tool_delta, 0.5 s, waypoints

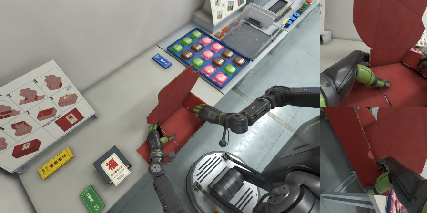R 225 783 374, 3 89 45, -92 -14 36, 65, tips 18 6 125, 21 86 125, 4 86 125, -12 88 121, -27 89 109. L 25 801 309, 48 54 69, 63 34 -70, 90, tips 38 6 123, 20 -107 124, 4 -91 126, -12 -107 122, -28 -105 102. Base. Camera 1597, 0 87 48, 100 0 0

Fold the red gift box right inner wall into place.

R487480506499509472487t498508500i500494500m500497500r499492500l500493500 L492505508501496506497t463498499i502501500m500500500r500501500l500501500 B500500500
